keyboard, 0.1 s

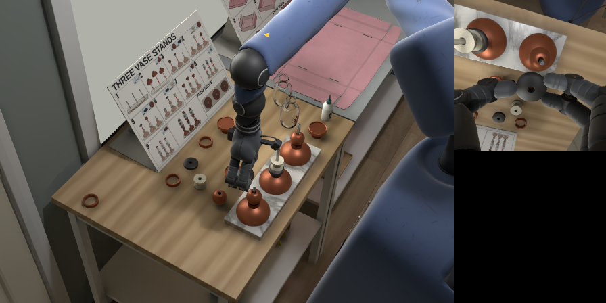R 56 1252 1047, 0 100 -1, -35 -1 -93, 34, tips 0 -30 158, 15 27 160, -15 27 160. Base. Camera 1399, 0 74 67, 100 -1 0

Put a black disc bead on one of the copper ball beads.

> a1 s3 x15
